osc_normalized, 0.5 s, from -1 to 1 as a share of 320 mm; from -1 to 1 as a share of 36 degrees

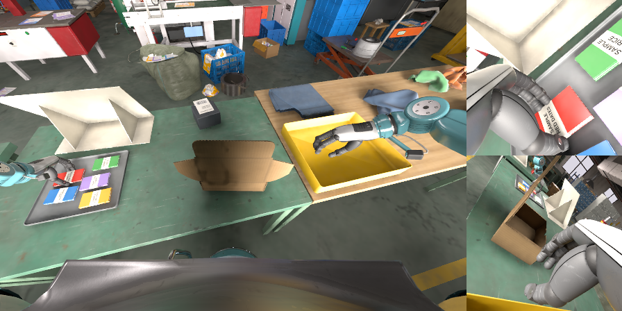R 439 -303 969, 4 26 -97, 17 95 26, 35, tips 15 22 124, 21 72 125, 4 72 125. L 433 668 819, 2 1 -100, -96 -29 -2, 50, tips 15 -11 124, 21 -75 125, 4 -76 125. Base. Head 0 54. Camera 132 0 1378, 58 0 -81, 0 -100 0

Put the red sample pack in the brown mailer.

[0.000, 0.000, 0.000, 0.000, 0.000, 0.000, 0.27, 0.000, 0.000, 0.000, 0.000, 0.000, 0.000, 0.000, 0.000, 0.000, 0.002, -0.086, 0.239, -0.012, 0.000, -0.029, 0.25, -0.003, 0.014, 0.003, 0.000, -0.009, 0.002, 0.001, -0.005, 0.001, 0.000, 0.000, 0.000, 0.000, 0.000]
